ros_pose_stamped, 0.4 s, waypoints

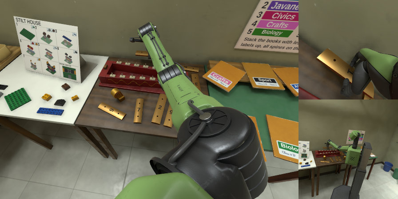R 605 -589 78, -9 -6 -99, 57 -82 0, 23, tips 18 21 107, 17 73 108, 6 45 63, -10 43 56. Base. Head -46 53. Camera 103 -55 587, 42 -43 -80, -72 -70 0
pose: {position: {x: 0.6047, y: -0.5893, z: 0.0784}, orientation: {x: 0.952, y: 0.300, z: -0.052, w: 0.018}}
gripper: {position: 0.0234}
thumb: {thumb_x: 0.0175, thumb_y: 0.0209, thumb_z: 0.1074}
index: {index_x: 0.0166, index_y: 0.0735, index_z: 0.1076}
middle: {middle_x: 0.0060, middle_y: 0.0451, middle_z: 0.0631}
ring: {ring_x: -0.0101, ring_y: 0.0431, ring_z: 0.0557}
base: {forward: 0.0000, left: 0.0000, turn_left: 0.000}
head: {pan: -0.801, tilt: 0.921}

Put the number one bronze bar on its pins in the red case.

pose: {position: {x: 0.6047, y: -0.5883, z: 0.1785}, orientation: {x: 0.952, y: 0.300, z: -0.051, w: 0.018}}
gripper: {position: 0.0082}
thumb: {thumb_x: 0.0185, thumb_y: 0.0418, thumb_z: 0.0984}
index: {index_x: 0.0204, index_y: 0.0526, index_z: 0.0977}
middle: {middle_x: 0.0060, middle_y: 0.0451, middle_z: 0.0630}
ring: {ring_x: -0.0100, ring_y: 0.0423, ring_z: 0.0565}
